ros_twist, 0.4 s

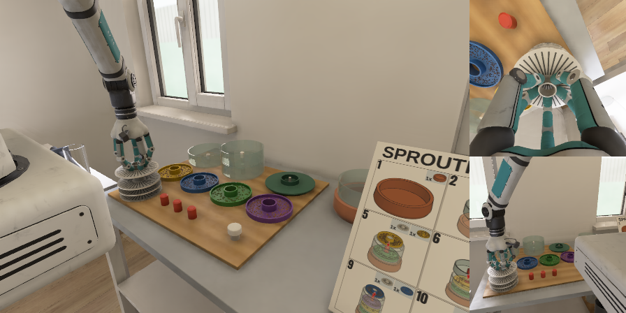R 464 443 107, 0 0 -100, 0 100 0, 27, tips 0 -23 146, 20 -7 146, 13 17 146, -13 17 146, -21 -7 146. Base. Camera 81 -346 434, 67 64 -36, 67 -74 -6

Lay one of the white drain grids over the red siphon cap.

twist: {linear: {x: 0.070, y: -0.127, z: 0.100}, angular: {x: 0.00, y: 0.00, z: 0.00}}
gripper: {position: 0.012}
thumb: {thumb_x: 0.000, thumb_y: 0.000, thumb_z: 0.000}
index: {index_x: 0.000, index_y: 0.000, index_z: 0.000}
middle: {middle_x: 0.000, middle_y: 0.000, middle_z: 0.000}
ring: {ring_x: 0.000, ring_y: 0.000, ring_z: 0.000}
little: {little_x: 0.000, little_y: 0.000, little_z: 0.000}
cmd_vel: {linear: {x: 0.000, y: 0.000}, angular: {z: 0.000}}
